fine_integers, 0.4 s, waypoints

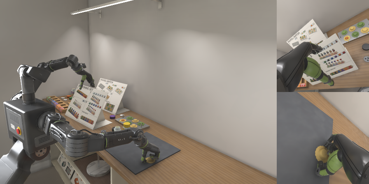R 346 -636 5, 1 0 -100, 92 -39 1, 30, tips 16 16 107, 16 79 108, 6 44 74, -10 40 66, -22 39 59. L 425 -12 318, 0 0 -100, -100 0 0, 96, tips 15 12 123, 21 -106 124, 4 -106 125, -13 -107 122, -28 -104 102. Base. Camera -457 -1135 645, 78 58 -25, 60 -80 3
34598,-63631,485,26093,17373,131,3024,1570,1589,10703,1574,7871,10780,607,4355,7387,-1019,4047,6583,-2160,3862,5901,42496,-1176,31788,22228,-22195,-14,9600,1504,1198,12309,2109,-10565,12424,398,-10619,12530,-1253,-10690,12154,-2814,-10437,10222,0,0,0

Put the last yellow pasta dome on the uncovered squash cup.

34560,-63631,160,26118,17397,86,1522,1588,1835,10698,1597,7511,10769,608,4361,6910,-1017,4053,6121,-2049,3984,5557,42520,-1207,31780,22217,-22185,-14,9600,1504,1198,12309,2109,-10565,12424,398,-10619,12530,-1253,-10690,12154,-2814,-10437,10222,-4,24,2
